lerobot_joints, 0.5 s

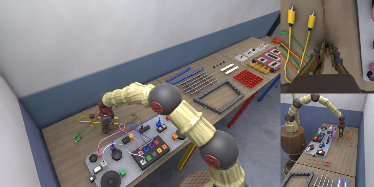R joints -29 35 25 72 5 45 117, 631 346 841, 1 7 -100, -100 2 -1, 13. Torso joints 176. Base. Camera 31 411 1755, 64 -31 -70, -38 -92 6
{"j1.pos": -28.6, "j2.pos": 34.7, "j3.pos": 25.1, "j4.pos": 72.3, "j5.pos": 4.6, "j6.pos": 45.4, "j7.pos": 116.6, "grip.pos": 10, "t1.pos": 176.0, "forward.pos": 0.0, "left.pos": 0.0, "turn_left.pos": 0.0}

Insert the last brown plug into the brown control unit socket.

{"j1.pos": -28.8, "j2.pos": 31.4, "j3.pos": 24.5, "j4.pos": 73.8, "j5.pos": 4.1, "j6.pos": 47.1, "j7.pos": 112.7, "grip.pos": 9, "t1.pos": 176.0, "forward.pos": -0.1, "left.pos": 0.0, "turn_left.pos": 0.0}
